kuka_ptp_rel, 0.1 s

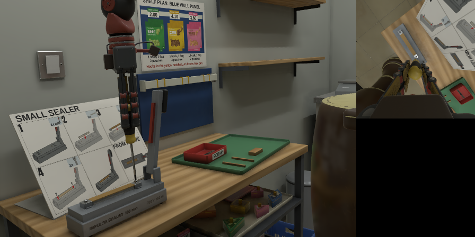R joints -41 24 29 82 0 45 -41, 498 401 245, -1 -1 -100, 99 -15 -1, 32. Torso joints 354. Camera -318 636 380, 90 -41 -17, -42 -90 -5

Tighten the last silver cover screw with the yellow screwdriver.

PTP_REL {A1 0.13, A2 -0.44, A3 0.24, A4 0.41, A5 0.18, A6 -0.59, A7 -12.30}
GRIP(22.5)
